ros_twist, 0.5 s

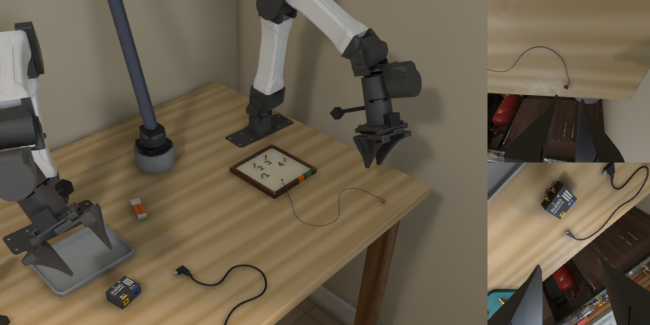R 324 -335 129, 59 19 -78, 24 89 40, 75. L 417 318 76, 42 -14 -90, 23 97 -4, 30. Camera 1001 -579 792, -62 54 -57, 66 76 0

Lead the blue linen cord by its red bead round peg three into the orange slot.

right_twist: {linear: {x: 0.000, y: 0.000, z: 0.000}, angular: {x: 0.00, y: 0.00, z: 0.00}}
right_gripper: {position: 0.075}
left_twist: {linear: {x: 0.060, y: -0.022, z: -0.050}, angular: {x: 0.06, y: 0.03, z: -0.01}}
left_gripper: {position: 0.030}
